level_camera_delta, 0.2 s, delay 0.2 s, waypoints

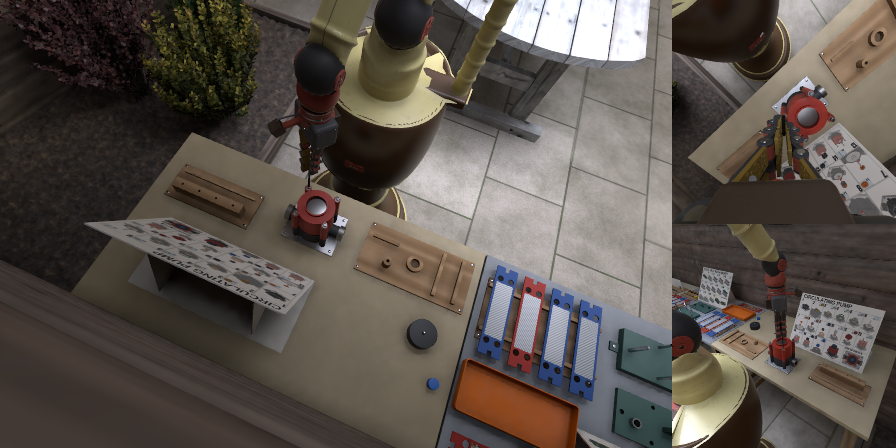R 8 734 483, -2 100 -2, 47 -1 -88, 4. Base. Camera 1756, 8 91 42, 100 -8 0

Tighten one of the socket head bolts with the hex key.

R500500495500597499496 B500500500
